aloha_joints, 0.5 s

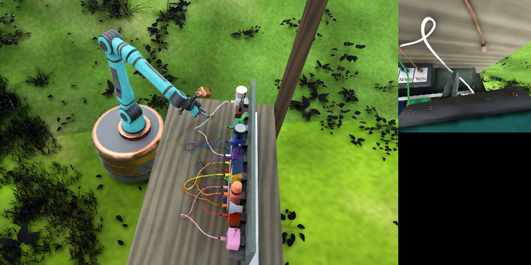R joints 25 -7 118 50 47 -84, 663 -149 926, 66 30 -69, -47 88 -8, 28. Base. Camera 882 -1327 2198, -13 62 -77, 97 23 2
[0.444, -0.120, 2.059, 0.869, 0.812, -1.465, 0.25, 0.000, 0.000, 0.000]

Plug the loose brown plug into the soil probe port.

[0.383, -0.071, 2.125, 1.120, 0.917, -1.735, 0.25, 0.000, 0.000, 0.000]
